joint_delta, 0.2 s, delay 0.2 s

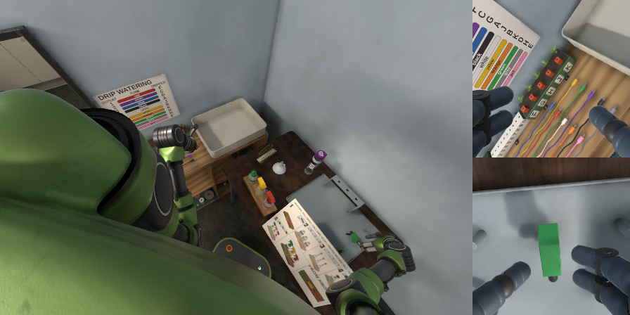R joints 38 10 63 26 -37 159, 498 -475 104, 10 18 -98, -88 48 0, 36, tips 0 -27 146, 12 26 146, -12 26 147. L joints 41 -10 138 18 -106 45, 398 483 438, 46 63 -62, 15 -75 -65, 66, tips 0 42 145, 12 -41 147, -12 -41 146. Torso joints 828. Base. Camera 92 33 1069, 45 26 -86, 50 -87 0

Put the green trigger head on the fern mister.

R498506479507514492499t500500500i500500500m500500500 L500500500500500500501t500501500i500500500m500500500 B500500500
